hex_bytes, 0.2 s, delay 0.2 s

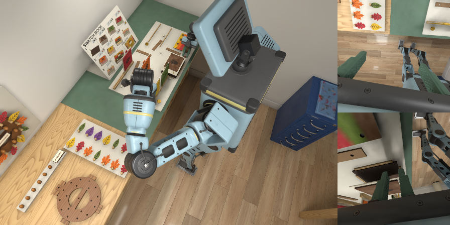R 197 1259 1112, -23 85 -48, 91 0 -42, 21. L -52 891 486, 1 100 0, 55 0 83, 110. Base. Camera 2120, 5 89 45, 100 -6 0

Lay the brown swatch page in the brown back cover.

8007DC80C800800800FE8800800800800800800000800800800
